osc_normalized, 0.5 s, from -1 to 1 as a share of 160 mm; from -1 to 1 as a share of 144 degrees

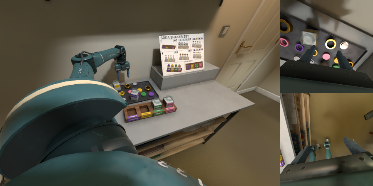R 515 -220 280, 0 0 -100, 0 -100 0, 110. L 372 694 119, 2 -1 -100, 99 -16 2, 70. Base. Head 54 40. Camera 79 68 513, 45 62 -64, 81 -59 0

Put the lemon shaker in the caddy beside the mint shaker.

[0.000, 0.000, 0.000, 0.000, 0.000, 0.000, -1.00, 0.000, 0.000, 0.000, 0.000, 0.000, 0.000, -0.28, -0.415, 0.165, 0.000, 0.000, 0.000]
